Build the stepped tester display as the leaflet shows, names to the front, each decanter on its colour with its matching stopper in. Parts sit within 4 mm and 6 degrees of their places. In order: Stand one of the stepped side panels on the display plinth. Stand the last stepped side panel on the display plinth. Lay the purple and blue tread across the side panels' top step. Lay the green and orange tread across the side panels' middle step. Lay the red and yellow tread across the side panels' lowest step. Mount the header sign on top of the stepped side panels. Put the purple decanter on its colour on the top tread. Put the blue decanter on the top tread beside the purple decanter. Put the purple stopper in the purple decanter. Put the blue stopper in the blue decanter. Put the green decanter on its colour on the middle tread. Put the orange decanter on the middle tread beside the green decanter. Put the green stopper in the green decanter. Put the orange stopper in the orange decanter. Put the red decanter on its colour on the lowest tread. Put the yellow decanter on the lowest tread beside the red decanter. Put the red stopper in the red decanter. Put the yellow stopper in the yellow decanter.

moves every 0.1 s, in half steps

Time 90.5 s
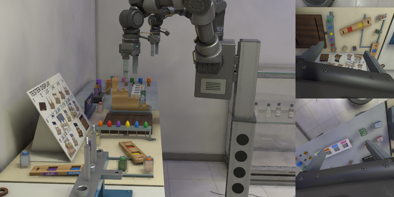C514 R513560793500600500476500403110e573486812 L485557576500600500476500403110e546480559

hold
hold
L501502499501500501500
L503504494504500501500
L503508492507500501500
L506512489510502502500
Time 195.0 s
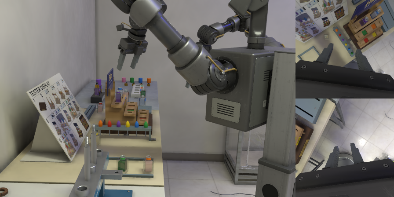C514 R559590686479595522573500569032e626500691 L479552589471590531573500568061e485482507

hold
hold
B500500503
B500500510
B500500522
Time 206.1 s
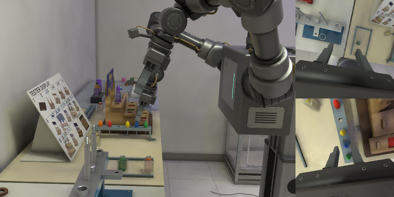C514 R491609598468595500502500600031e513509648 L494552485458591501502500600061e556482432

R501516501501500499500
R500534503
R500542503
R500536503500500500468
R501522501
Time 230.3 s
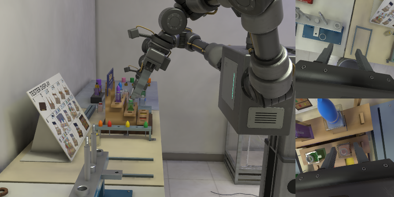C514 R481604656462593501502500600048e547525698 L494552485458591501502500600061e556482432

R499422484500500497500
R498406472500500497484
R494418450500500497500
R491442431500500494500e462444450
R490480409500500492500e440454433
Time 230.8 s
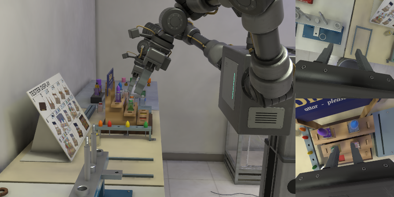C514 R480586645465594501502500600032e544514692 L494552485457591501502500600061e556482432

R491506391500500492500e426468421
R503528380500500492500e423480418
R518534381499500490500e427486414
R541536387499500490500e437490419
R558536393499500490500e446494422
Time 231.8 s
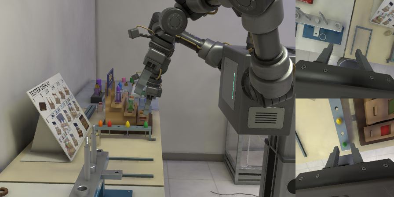C514 R501604598478598501501499600032e515509653 L494552484458591501502500600061e556482432

R513546487
R503530500
hold
R500500500
hold
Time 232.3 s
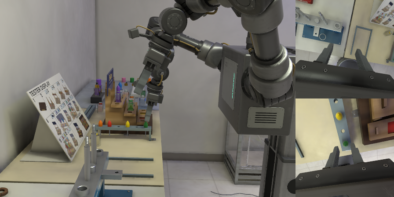C514 R502609597479598500502500600032e512514651 L494552485458591501502500600061e556482432

hold
hold
R500518503
R499534504
R499544504501498499500
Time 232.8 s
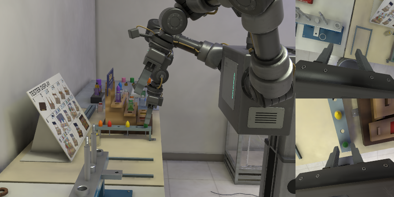C514 R501613598479598500502500600032e511517651 L494552485458591501502500600061e556482432

R497536503
R499522501
hold
hold
R501500501500500500468
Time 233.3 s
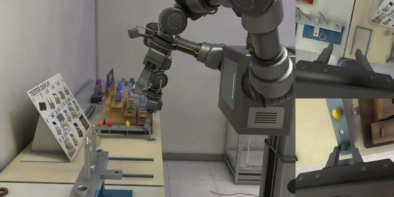C514 R501617598480598501501500600032e509521651 L494552485458591501502500600061e556482432

R500500500
R500500500
hold
hold
hold
R500496500
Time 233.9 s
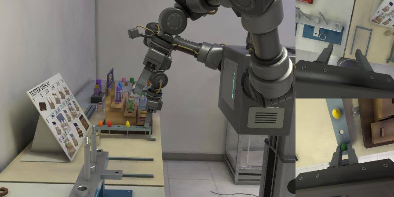C514 R501617598480598501501500600016e509521651 L494552485458591501502500600061e556482432

R500478500
R500456500e517458503
R501428501
R500412506
R490406524
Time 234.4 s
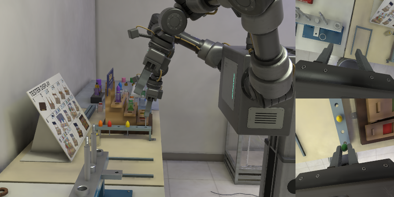C514 R501603599479598501501500600016e514511653 L494552484458591501502500600061e556482432

R480416545
R465426570e564452569
R458436586e570454569
R454438593e567470569
R454440593e559486566
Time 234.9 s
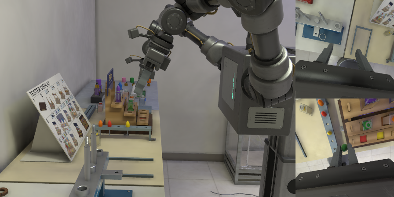C514 R492585617480598500501500600016e529500668 L494552485458591501502500600061e556482432

R455444591501502501500e550494554
R458454586e542496543
R467476569
R475500549500500500500
R486522528
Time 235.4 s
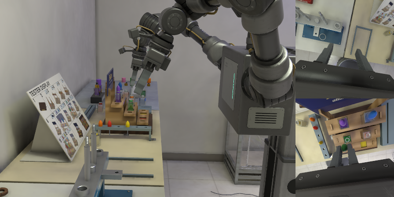C514 R483579635480598500502500600016e538500679 L494552485458591501502500600061e556482432

R493532513
R497524503
R500510500
R501500499
hold
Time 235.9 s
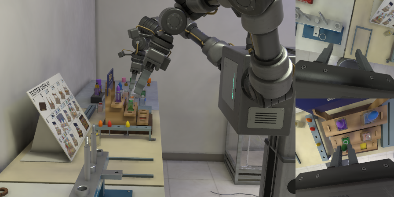C514 R483583635479598500502500600016e537503680 L494552485458591501502500600061e556482432

hold
R499506501
R500516503
R500528503
R501538501
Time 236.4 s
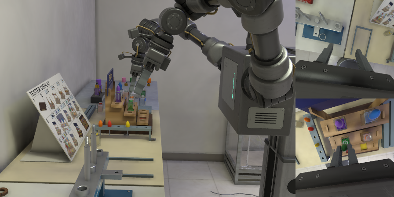C514 R483586636480598500502500600016e536505680 L494552485458591501502500600061e556482432

R500544500
R501544499
R500536500
R500528500
R500522500e494506497
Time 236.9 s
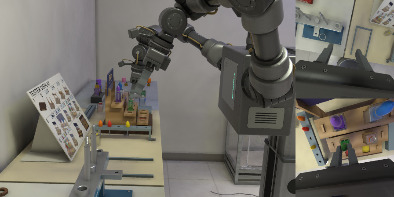C514 R483594636479598500502500600016e534510681 L494552484457590501502500600061e556482432

R500528500
R501534501
R500536503
R500534503
hold
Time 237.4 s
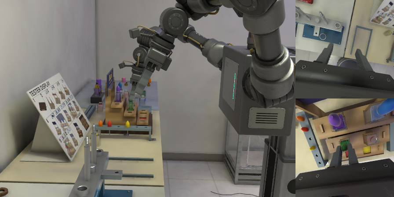C514 R483596635477597501502500600017e533510681 L495552484457590501502499600061e556482432

hold
hold
R501514504
R501502504500500494515
R500500503
hold
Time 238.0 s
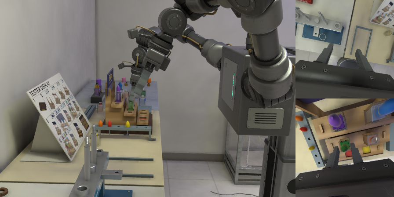C514 R483596636479598501502500600031e533510681 L494552485458591501502500600061e556482432

hold
R501494499
R500476497
R499456493
R497442477
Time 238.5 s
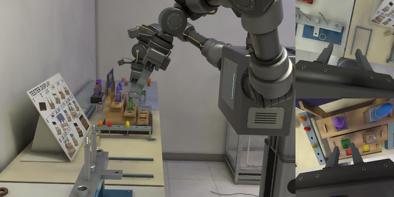C514 R483591635480598501502500600031e534508680 L494552485458591501502500600061e556482432

R495442455
R490462426e474464445
R483488405500500500500e456474426
R467512392e440490410
R450526395e433506403
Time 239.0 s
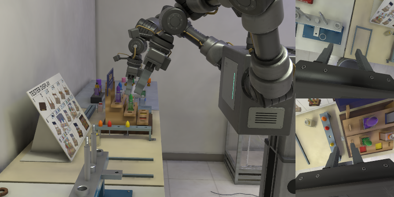C514 R478586614480598501502500600031e526501665 L494552485457591501502500600061e556482432

R426528413
R407530431
R400540449
R407552465
R427570479
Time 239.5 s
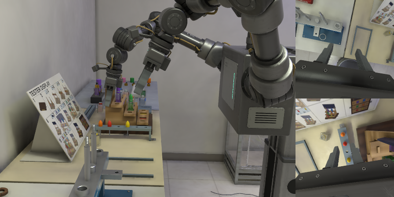C514 R456596599480598501502500600031e512509643 L494552484458591501502500600061e556482432

R452580488
R476574495500500503500
R490554501
R499528501
R501510501
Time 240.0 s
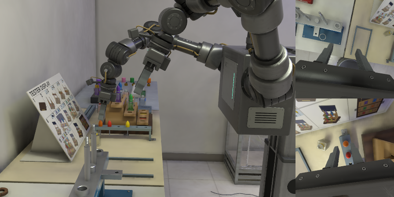C514 R452609598479598500502500600031e506520639 L494552485458591501502500600061e556482432

hold
hold
hold
R500518503
R499536504e494516497
R497544506
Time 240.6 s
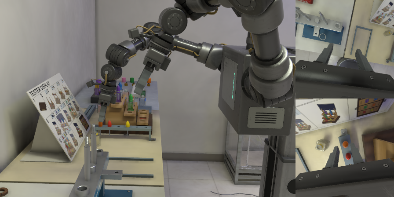C514 R452613599479598500502500600031e506522639 L494552485458591501502500600061e556482432

R497536503500500500468
R499522501
hold
hold
hold
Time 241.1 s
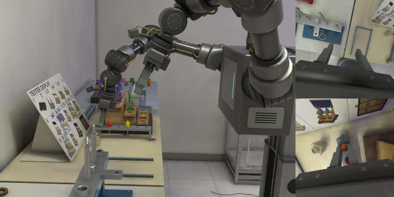C514 R451617599479598500502500600016e505524639 L494552485458591501502500600061e556482432

hold
R500496500
R501478501
R501452501
R501420501
R503396500
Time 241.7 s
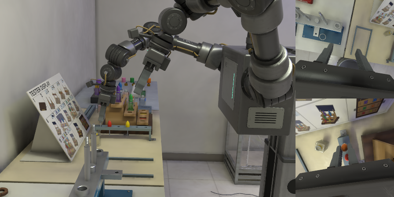C514 R451609599479598500502500600016e507519640 L494552485458591501502500600061e556482432

R504380501
R510378507
R518378513
R529380522e545424515
R545400532e551432532
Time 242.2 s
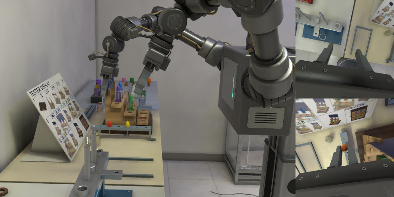C514 R455580601479598500502500600016e515502642 L494552484458591501502500600061e556482432

R560426542
R574460556
R584486569e561470586
R584506586e567480594
R577514596e568494598
